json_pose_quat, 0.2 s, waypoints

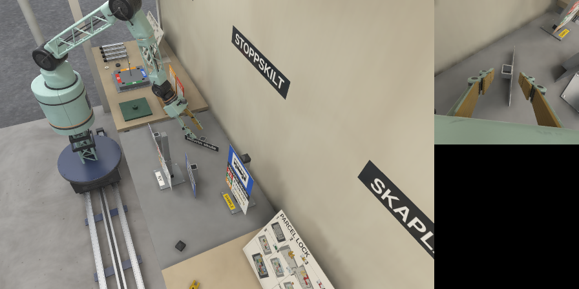R 710 -569 89, 43 -49 -76, -75 -66 0, 76. Base. Camera 258 -1764 1379, 30 60 -74, 91 -41 4
{"arm": {"position": [0.710, -0.569, 0.089], "rotation": [0.143, 0.853, -0.389, 0.318], "gripper": 0.076}, "base": [0.000, 0.000, 0.000]}

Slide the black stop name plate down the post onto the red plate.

{"arm": {"position": [0.731, -0.594, 0.052], "rotation": [0.142, 0.856, -0.382, 0.319]}}
